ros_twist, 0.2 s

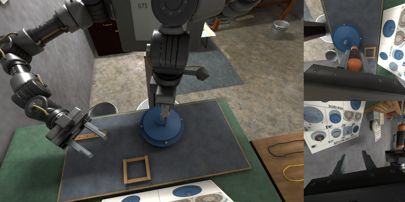R 601 -167 274, 47 88 -6, -88 47 0, 46. L 471 25 276, 0 0 -100, 99 -13 0, 29. Base. Camera 736 9 672, -58 -6 -81, -5 100 -4

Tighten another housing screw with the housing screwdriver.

right_twist: {linear: {x: 0.000, y: 0.000, z: 0.000}, angular: {x: 0.00, y: 0.00, z: 0.00}}
right_gripper: {position: 0.046}
left_twist: {linear: {x: 0.076, y: 0.017, z: -0.066}, angular: {x: -0.01, y: 0.01, z: 1.98}}
left_gripper: {position: 0.000}
cmd_vel: {linear: {x: 0.000, y: 0.000}, angular: {z: 0.00}}
